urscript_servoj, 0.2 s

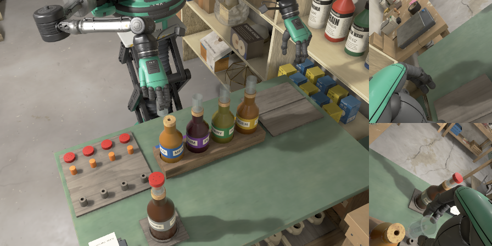R joints 100 44 -86 92 65 -79 57, 590 -183 311, -1 -1 -100, 99 -15 -1, 27, tips 15 25 124, 24 67 125, 6 66 125, -10 43 56, -22 42 51. L joints 99 76 -92 107 -109 64 -140, 521 342 258, 0 -1 -100, -100 -7 0, 53, tips 15 -13 124, 24 -80 126, 7 -81 125, -10 -40 66, -22 -40 59. Torso joints 343. Base. Camera 1367 -437 1043, -65 27 -71, 41 91 -3
servoj([1.7473, 0.7666, -1.4993, 1.5980, 1.1376, -1.3866, 0.9911]) # right
rq_move(184) # right
set_thumb([0.015, 0.025, 0.124]) # right
set_index([0.024, 0.067, 0.125]) # right
set_middle([0.006, 0.066, 0.125]) # right
set_ring([-0.010, 0.043, 0.056]) # right
set_little([-0.022, 0.042, 0.051]) # right
servoj([1.7286, 1.3224, -1.6007, 1.8711, -1.9094, 1.1202, -2.4430]) # left
rq_move(115) # left
set_thumb([0.015, -0.013, 0.124]) # left
set_index([0.024, -0.080, 0.126]) # left
set_middle([0.007, -0.081, 0.125]) # left
set_ring([-0.010, -0.040, 0.066]) # left
set_little([-0.022, -0.040, 0.059]) # left
set_torso([0.343])
set_base([0.000, 0.000, 0.0000])

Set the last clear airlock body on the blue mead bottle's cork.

servoj([1.7453, 0.7462, -1.4973, 1.5960, 1.1350, -1.3947, 1.0070]) # right
rq_move(223) # right
set_thumb([0.016, 0.037, 0.122]) # right
set_index([0.023, 0.062, 0.124]) # right
set_middle([0.006, 0.061, 0.123]) # right
set_little([-0.021, 0.041, 0.051]) # right
servoj([1.7271, 1.3215, -1.6017, 1.8715, -1.9105, 1.1190, -2.4414]) # left
set_index([0.024, -0.081, 0.126]) # left
set_base([0.000, 0.000, 0.0003])
